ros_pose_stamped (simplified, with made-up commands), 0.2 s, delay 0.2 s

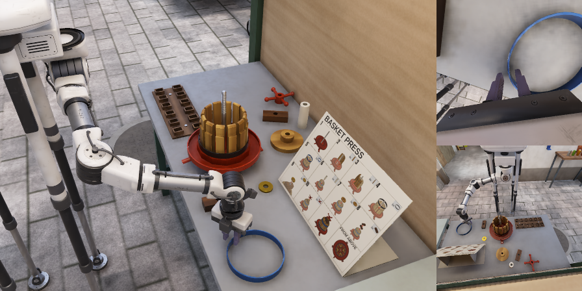R 587 -470 774, 0 1 -100, 62 -78 -1, 26. Base. Camera 292 -1204 1798, 25 72 -64, 94 -34 -1
pose: {position: {x: 0.5866, y: -0.4703, z: 0.7737}, orientation: {x: -0.944, y: -0.329, z: -0.003, w: 0.005}}
gripper: {position: 0.0256}
base: {forward: 0.0000, left: 0.0000, turn_left: 0.000}

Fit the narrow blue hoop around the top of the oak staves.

pose: {position: {x: 0.5864, y: -0.4708, z: 0.7637}, orientation: {x: -0.944, y: -0.329, z: -0.002, w: 0.005}}
